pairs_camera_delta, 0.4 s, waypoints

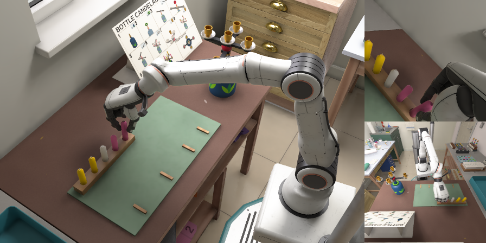R -203 20 1397, -1 67 74, -96 -22 19, 6, tips 19 47 176, 23 84 178, 9 64 89, -15 61 80, -31 59 72. Camera 1934, 1 -66 -75

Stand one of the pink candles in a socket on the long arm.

position x=+20 y=-62 z=-41 rotation rx=+0.1 ry=+1.3 rz=+1.7 grip=-6 thumb thumb_x=+1 thumb_y=+11 thumb_z=-3 index index_x=+1 index_y=-10 index_z=-3 middle middle_x=+0 middle_y=-1 middle_z=+0 ring ring_x=+0 ring_y=+1 ring_z=+0 little little_x=+1 little_y=+0 little_z=+1
